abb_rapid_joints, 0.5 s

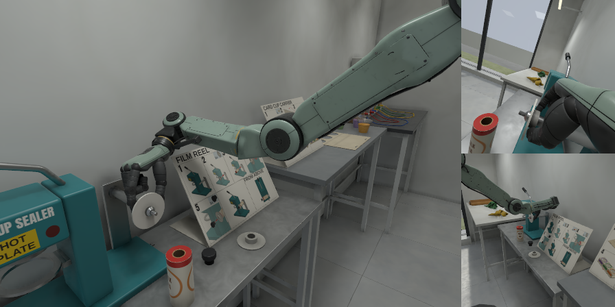R joints -12 43 51 61 -100 -69, 612 315 966, -35 32 -88, -4 94 35, 24, tips 20 26 149, 20 84 150, 8 54 76, -14 51 67. Torso joints 687. Base. Camera 49 597 1297, 66 -69 -32, -73 -69 -1
MoveAbsJ [-11.6,43.2,50.8,60.7,-99.7,-69.3], vmax, fine, tool0;
g_MoveTo 23.7;
Set_thumb [20.1,26.2,148.6];
Set_index [20.5,84.4,150.3];
Set_middle [8.0,53.7,76.2];
Set_ring [-13.6,51.4,67.0];
Set_torso [687.5];
Set_base [0.0,0.0,0.0];

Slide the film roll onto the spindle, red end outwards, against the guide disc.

MoveAbsJ [-11.1,42.8,53.8,61.1,-100.9,-67.2], vmax, fine, tool0;
g_MoveTo 38.4;
Set_thumb [19.0,16.2,148.6];
Set_index [19.5,95.4,150.3];
Set_middle [8.0,52.2,89.1];
Set_ring [-13.5,48.2,78.4];
